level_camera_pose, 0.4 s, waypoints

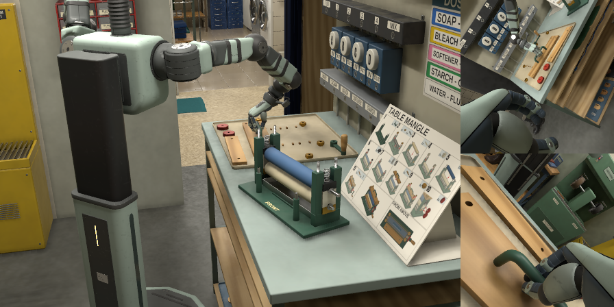R 80 702 1956, -1 100 0, -100 -1 -9, 0, tips 13 31 105, 18 42 106, 3 42 105, -10 42 102. L -465 497 2123, 1 100 4, -100 1 8, 30, tips 13 -18 104, 20 -60 105, 6 -61 105, -8 -34 56. Base. Camera 1605, -1 38 93, 100 3 0
R520676739499600500400499491000t500500500i500500500m500500500r500500500 L384624781501600504400501508030t500500500i500500500m500500500r500500500 B500500500

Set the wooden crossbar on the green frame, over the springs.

R520663739t505533481i498480489m501494495r501493497 L384624781501600504400501508029
